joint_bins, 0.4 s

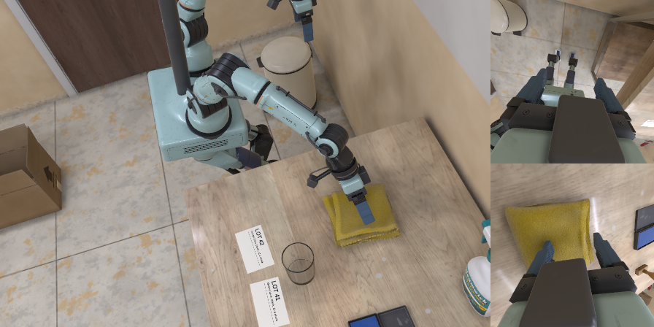R joints 71 14 24 83 -26 39 -38, 252 -675 58, 19 -41 -89, -5 -91 41, 79. L joints -51 23 -6 86 -18 81 48, 292 -58 167, 0 0 -100, 0 -100 0, 94. Torso joints 278. Camera 19 -1342 1267, -2 61 -79, 95 -23 -19

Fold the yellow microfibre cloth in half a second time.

133 121 129 114 145 148 123 255 128 128 128 128 128 128 128 255 128
